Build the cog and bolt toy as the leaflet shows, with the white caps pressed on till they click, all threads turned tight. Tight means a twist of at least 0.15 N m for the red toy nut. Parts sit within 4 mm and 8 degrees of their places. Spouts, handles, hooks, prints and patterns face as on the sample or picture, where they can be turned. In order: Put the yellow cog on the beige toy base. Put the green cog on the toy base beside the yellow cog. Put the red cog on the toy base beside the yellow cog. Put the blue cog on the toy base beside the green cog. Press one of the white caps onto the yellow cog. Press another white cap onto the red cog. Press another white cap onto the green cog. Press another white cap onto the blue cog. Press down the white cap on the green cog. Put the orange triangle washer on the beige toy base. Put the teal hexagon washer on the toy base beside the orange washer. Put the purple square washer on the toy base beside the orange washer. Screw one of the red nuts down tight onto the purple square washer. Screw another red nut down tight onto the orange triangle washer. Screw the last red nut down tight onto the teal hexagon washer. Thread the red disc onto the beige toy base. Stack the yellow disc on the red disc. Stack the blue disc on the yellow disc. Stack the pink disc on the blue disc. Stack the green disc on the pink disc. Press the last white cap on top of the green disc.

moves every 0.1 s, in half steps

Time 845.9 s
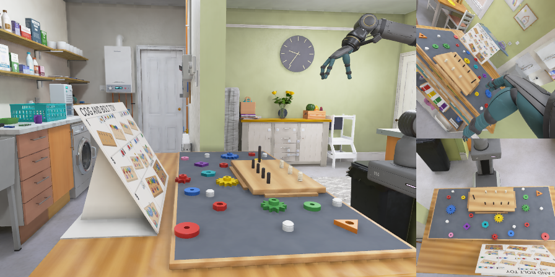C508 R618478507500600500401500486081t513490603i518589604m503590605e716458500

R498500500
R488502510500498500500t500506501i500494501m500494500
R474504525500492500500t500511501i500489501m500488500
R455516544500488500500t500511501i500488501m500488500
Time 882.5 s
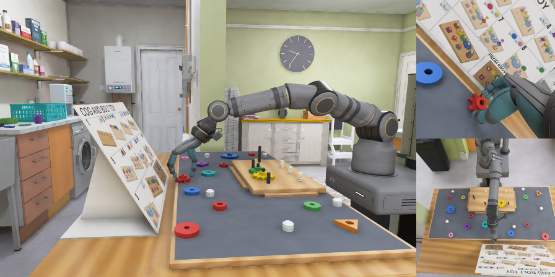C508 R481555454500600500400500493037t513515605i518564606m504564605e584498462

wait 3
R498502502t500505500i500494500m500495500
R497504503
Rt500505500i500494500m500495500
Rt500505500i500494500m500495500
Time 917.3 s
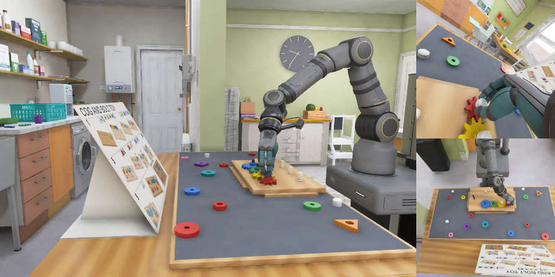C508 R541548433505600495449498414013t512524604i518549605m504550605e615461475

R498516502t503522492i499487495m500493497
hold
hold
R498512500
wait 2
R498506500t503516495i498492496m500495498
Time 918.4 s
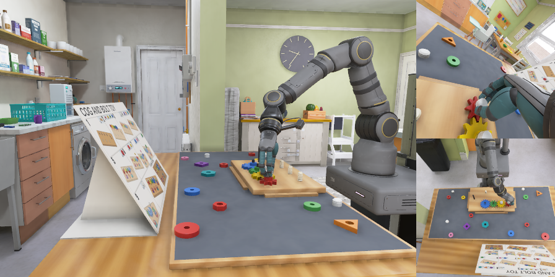C508 R541548433505600495449498414014t512524605i518550605m503551605e615461475

R498494500t502505499i500498499
Rt501504499m500498499
Ri500498499
R498496502m500499499
Rt501504499i499499500
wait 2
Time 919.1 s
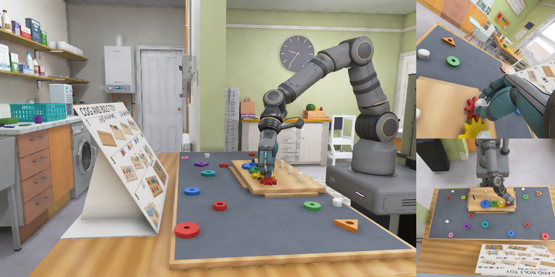C508 R541547433505600495449499414016t513523605i517551606m503551605e615461475

Rt500502500i500499500m500499500
R498496500t499500500m500499500
Rt500499500i501500500m500501500
R500494502t500499500i500501500m500502500
R500482502t500498500i500503500m500503500
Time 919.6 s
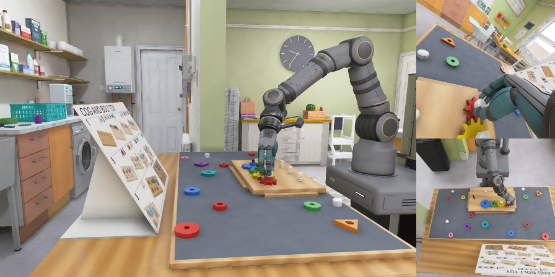C508 R541547433505600495449498414018t513521605i518552606m503552605e615461475

R501466496500504498500t500497500m500503500
R506460470502514498500t500493500i500509500m500510500
R511466438502524498500t500495500
R518476408502528500500t500498500
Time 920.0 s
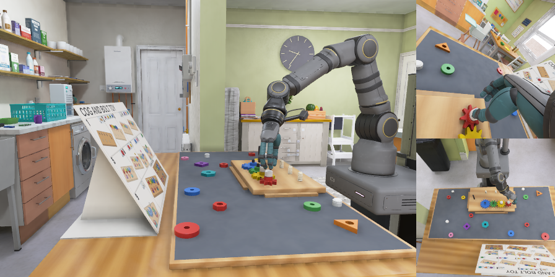C508 R542541428506600496442500418031t512516605i518559606m503560606e619460474

R524484390502528502500i500503500
R533490384503528503500
R541496384503526503500
R551502388502526502500
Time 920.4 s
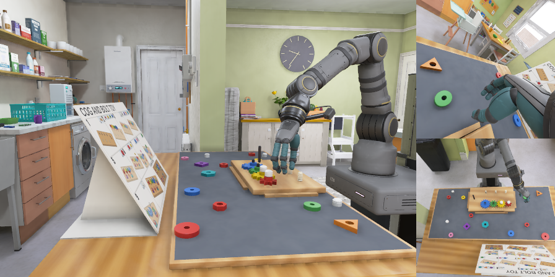C508 R547539408504600497429501429034t512516605i518562606m503563606e623460467

R558506393502526502500
R570510400502528502500
R578516409502530502500
R580526418502532502500
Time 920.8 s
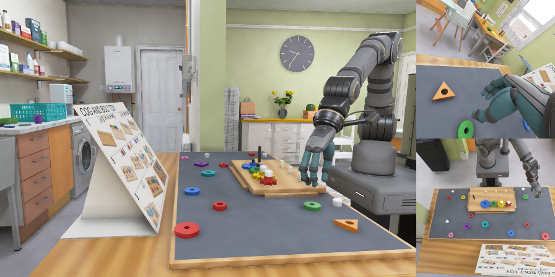C508 R559541389503600499418501442034t512516605i518562606m503563606e628461457

R574534430503530503500e557522434
R555536453501526504500e550522441
R535532474501520504500
R514520491
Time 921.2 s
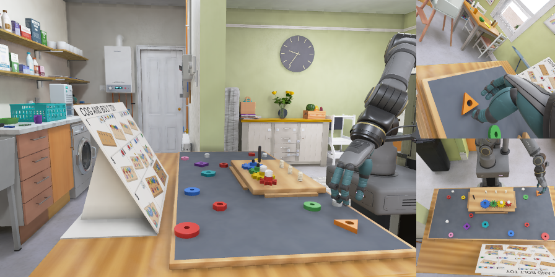C508 R570547379500600500410500457034t512516605i518562606m503563606e637465447

hold
hold
hold
B500499500
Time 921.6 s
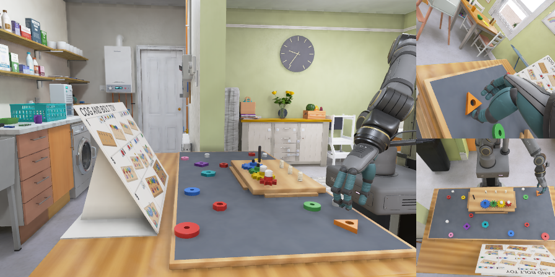C508 R570548379500600500409500458034t512516605i518562606m503563606e638465446

B497491500
B493476500
B488462500
B486453500
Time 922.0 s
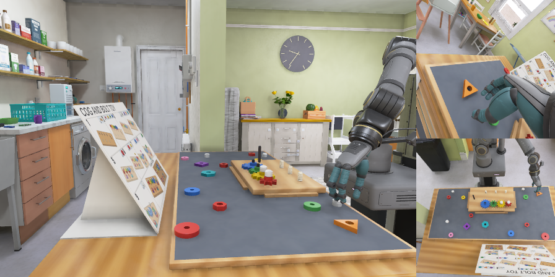C508 R573548390500600500409500458034t512516605i518562606m503563606e640465455

B485452500
B487459501
B491473501
B497489500
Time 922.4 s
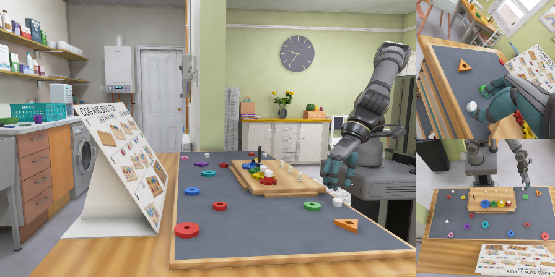C508 R577548406500600500409500458034t512516605i518562606m503563606e644465472

hold
hold
hold
hold
